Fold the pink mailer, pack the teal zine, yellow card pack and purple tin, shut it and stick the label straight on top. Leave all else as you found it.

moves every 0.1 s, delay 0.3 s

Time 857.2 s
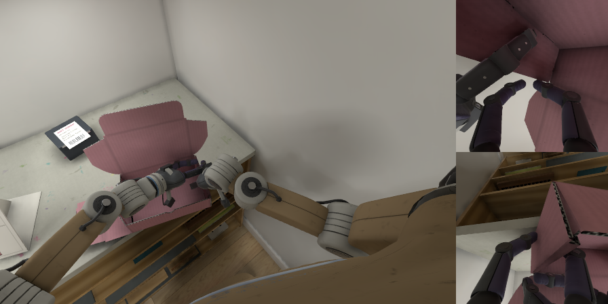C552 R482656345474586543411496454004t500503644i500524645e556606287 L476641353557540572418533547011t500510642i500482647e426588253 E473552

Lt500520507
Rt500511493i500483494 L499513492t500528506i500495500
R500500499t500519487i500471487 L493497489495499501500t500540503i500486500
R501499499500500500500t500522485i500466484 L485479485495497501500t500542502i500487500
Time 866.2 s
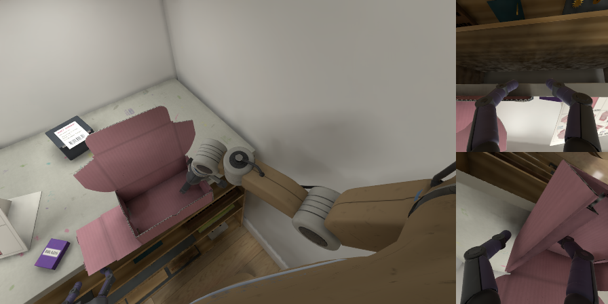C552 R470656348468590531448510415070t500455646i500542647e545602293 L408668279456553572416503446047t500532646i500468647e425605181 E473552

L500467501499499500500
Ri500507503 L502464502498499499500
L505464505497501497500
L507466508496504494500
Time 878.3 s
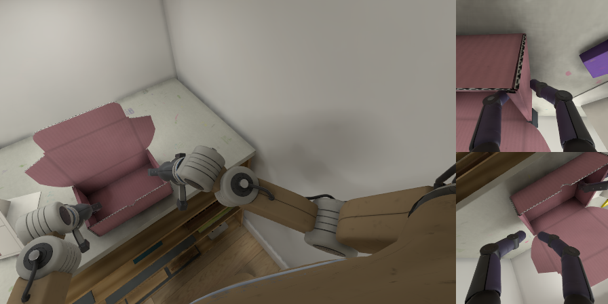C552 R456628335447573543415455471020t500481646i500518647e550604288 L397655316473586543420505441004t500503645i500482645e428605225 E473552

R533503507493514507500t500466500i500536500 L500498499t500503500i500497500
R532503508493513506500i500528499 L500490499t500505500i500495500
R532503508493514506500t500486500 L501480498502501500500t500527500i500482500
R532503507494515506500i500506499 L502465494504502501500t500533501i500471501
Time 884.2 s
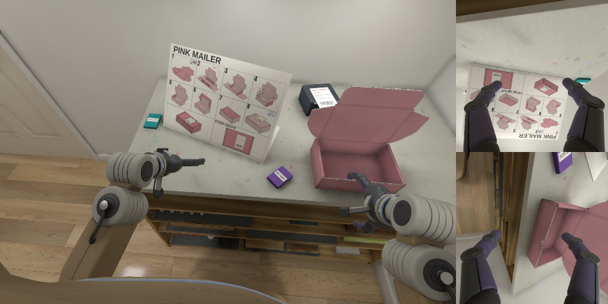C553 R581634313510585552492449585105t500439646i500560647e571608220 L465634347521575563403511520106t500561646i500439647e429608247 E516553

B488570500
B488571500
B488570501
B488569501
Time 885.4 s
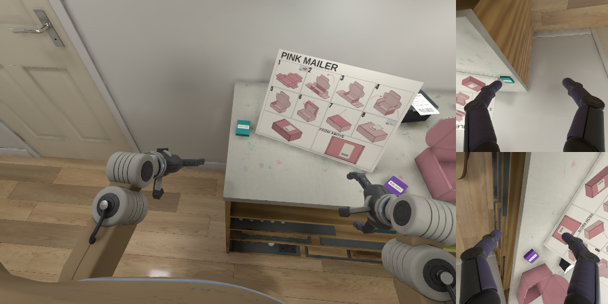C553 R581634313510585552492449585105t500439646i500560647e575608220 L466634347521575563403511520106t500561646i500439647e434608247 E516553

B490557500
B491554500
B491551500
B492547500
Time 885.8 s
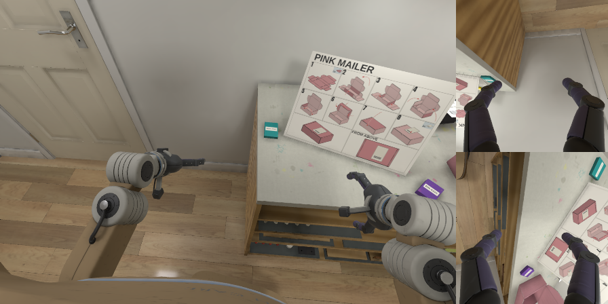C553 R581634313510585552492449585105t500439646i500560647e573608220 L466635347521575563403511520106t500561646i500439647e431608247 E516553

B492546501
B493543501
B493540500
B494537500
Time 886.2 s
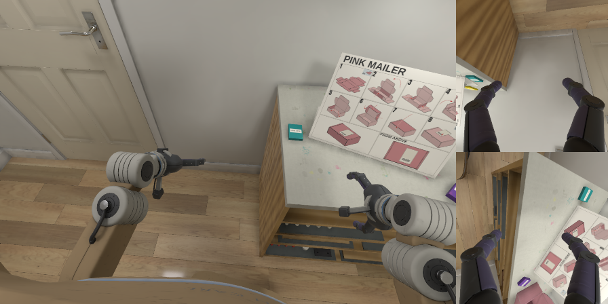C553 R581634313510585552492449585105t500439646i500560647e576608220 L466635347521575563403511520106t500561646i500439647e434608247 E516553

B494533500
B495529500
B496524500
B496521500
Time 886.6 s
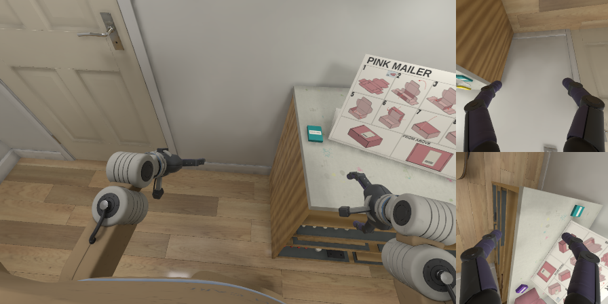C553 R581634313510585552492449585105t500439646i500560647e576608220 L466635347522575563403511520106t500561646i500439647e434608247 E516553

B497517500
B498513500
B498510500
B499506500
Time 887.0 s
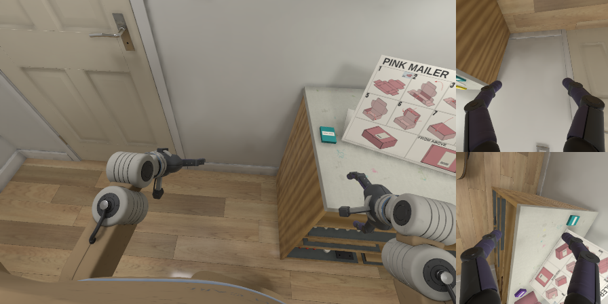C553 R581634313510585552492449585105t500439646i500560647e576608220 L466635347521575563403511520106t500561646i500439647e434608247 E516553

B501503500
B505503500
B512506500
B520510500
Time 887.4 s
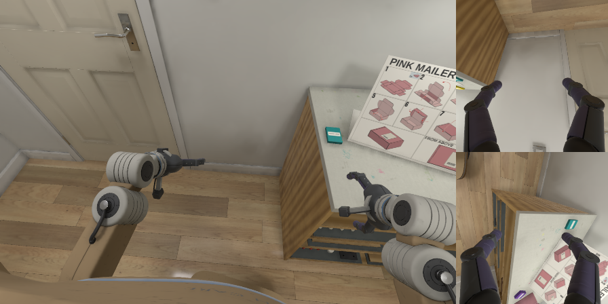C553 R581634313510585552492449585105t500439646i500560647e576608220 L466635347521575563403511520106t500561646i500439647e434608247 E516553

B527514500
B534518500
B539520499
B544523499
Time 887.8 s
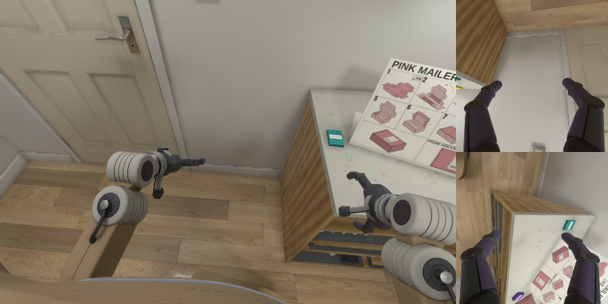C553 R581634314510585552492448585105t500439646i500560647e575608221 L465634347521574563403511520106t500561646i500439647e433608248 E516553

B547525500
B550526500
B551526500
B549526500
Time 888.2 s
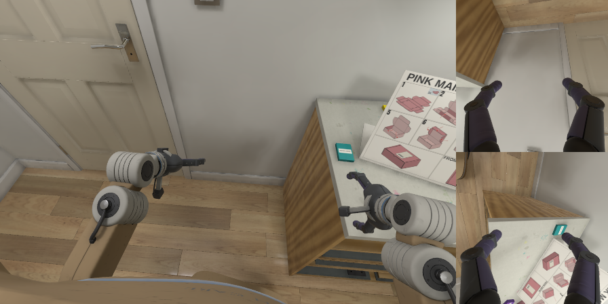C553 R581634313510585552492448585105t500439646i500560647e575608220 L465634347521575563403511520106t500561646i500439647e434608248 E516553

L500498498501500500500 B547525500
B544524500
B539521500
B534518500
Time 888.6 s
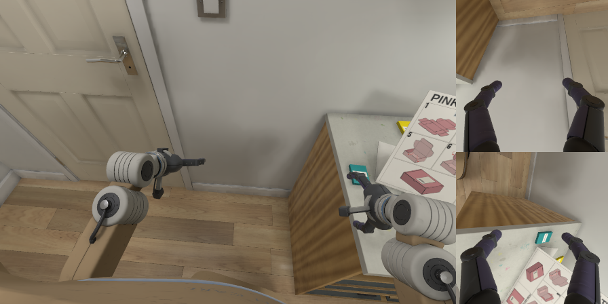C553 R581634313510585552492449585105t500439646i500560647e575608219 L465635346521575563403511520106t500561646i500439647e434608247 E516553

B527514500
B521511500
B512506500
hold
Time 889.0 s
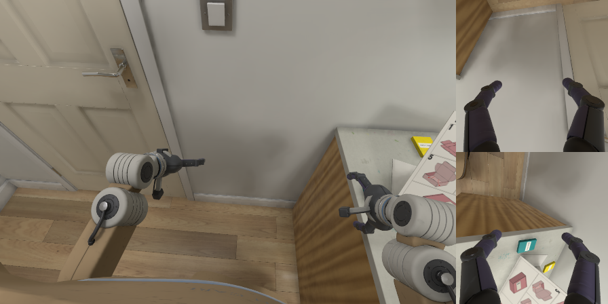C553 R581634312510585552492449585105t500439646i500560647e576608219 L466635346521574563403511520106t500561646i500439647e433608246 E516553

hold
hold
hold
hold
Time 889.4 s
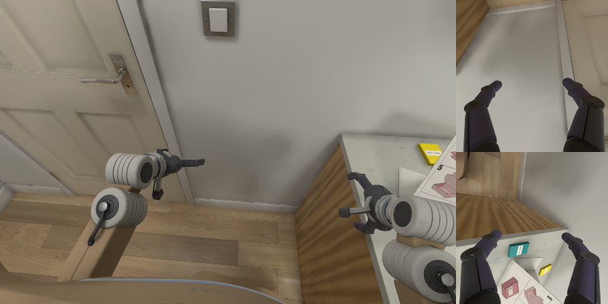C553 R581634312510585552492449585105t500439646i500560647e576608218 L466635346521574563403511520106t500561646i500439647e433608246 E516553

hold
hold
R501499499499500500500i500501500
R510501502495503497500t500498500i500502500
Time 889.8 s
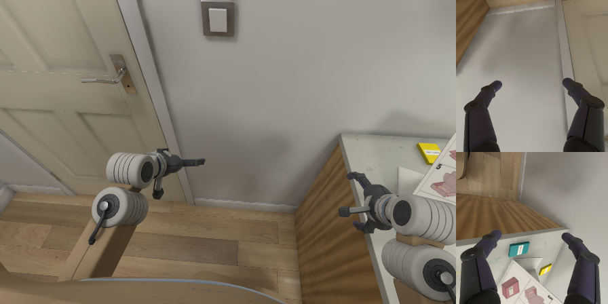C553 R581634313510585552492449585105t500439646i500560647e575608220 L466634347521574564403511520106t500561646i500439647e433608247 E516553

R521502506491506494500
R527503507488507493500
R527503507488507493500
R526503506488507493500
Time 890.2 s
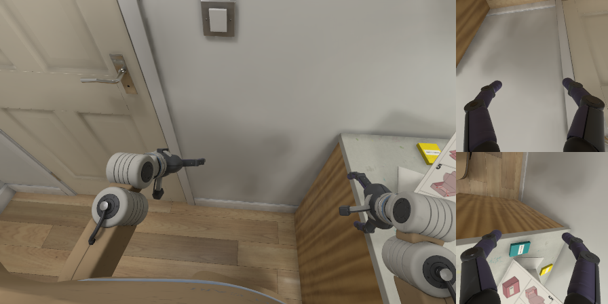C553 R582634314512586549493451587106t500438646i500561647e579607222 L466634347521574564403511520106t500561646i500439647e433608247 E516553

R527503506487507493500
R526503507488506493500
R526503507488507493500
R526503507488507492500
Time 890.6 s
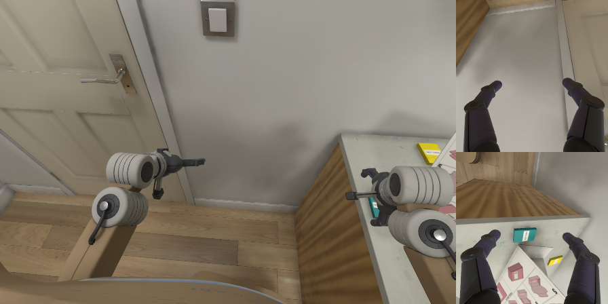C553 R594636316526591531498468595109t500437646i500562647e590602234 L465634347521574564403511520106t500561646i500439647e433608247 E516553

R525504507488507492500
R521511505488507493500
R515517504490506494500
R508513502494504496500
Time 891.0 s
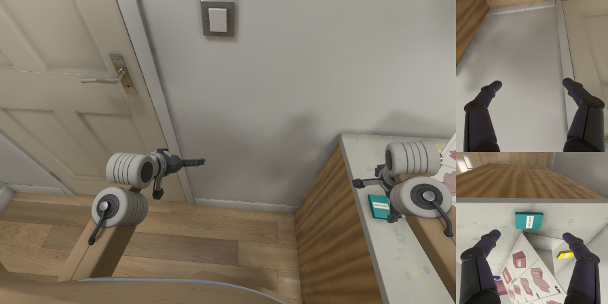C553 R606639319538592511506486599109t500437646i500562647e593596246 L465634346521574564403511520106t500561646i500439647e433608247 E516553

R502504500498501498500
R499499498
hold
R500500498t500506500i500495500
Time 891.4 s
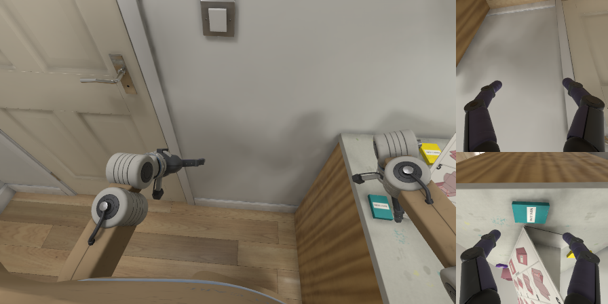C553 R614645320546589494514500599109t500437646i500562647e591590256 L465634346521574564403511520106t500561646i500439647e433608246 E516553

R500509498
R500518497i500495500
R500521497i500495500
R500518497i500495500
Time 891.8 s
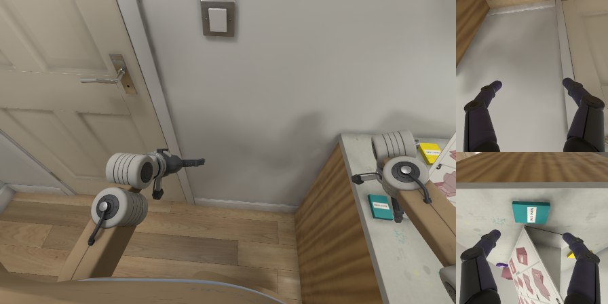C553 R614645320547588494513500599106t500438646i500561647e591590256 L465634346521574564403511520106t500561646i500439647e433608246 E516553

R499514498t500502500
R499512499t500503500
R499511499t500502500
R500509499t500503500i500492500
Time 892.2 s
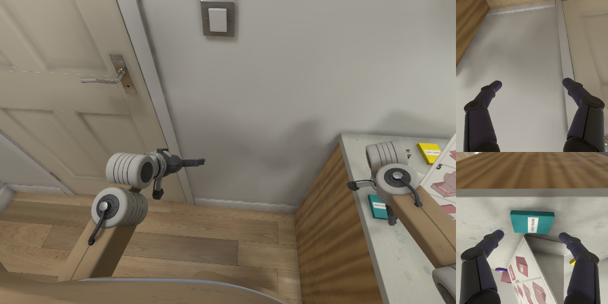C553 R614653319547588493514500599095t500443646i500555647e589591256 L465634346521574564403511520106t500561646i500439647e433608246 E516553

R500505499t500502500i500499500
hold
Ri500501501
Rt500503500
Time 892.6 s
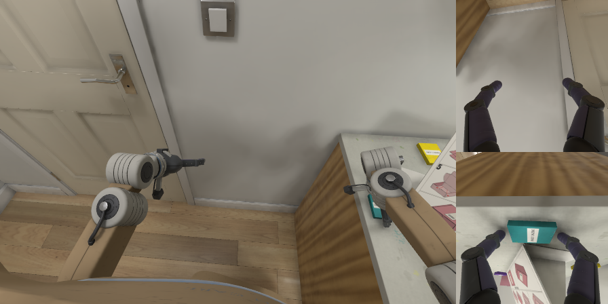C553 R614658320547588494514500599090t500445646i500552646e587591257 L465634346521574564403511520106t500561646i500439647e433608247 E516553

Rt500506500i500494501
R500500498
R500498498500500500500
R500498498t500504500i500495500
R500498498i500495500
